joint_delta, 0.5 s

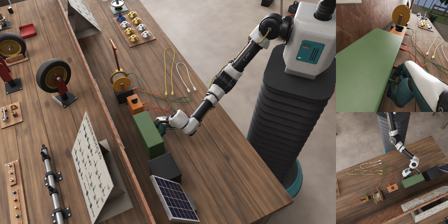R joints 21 25 56 -15 -81 133, 428 -582 35, 34 -20 -92, -66 -75 -8, 0, tips 17 36 105, 18 57 108, 7 45 63, -11 43 56, -22 42 51. Torso joints 453. Base. Camera 1186 -94 1313, -55 -30 -78, -42 91 -5

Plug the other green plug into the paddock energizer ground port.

R479503537506488502500t501505497i501494497m499500500r500500500l501499501 B500500501
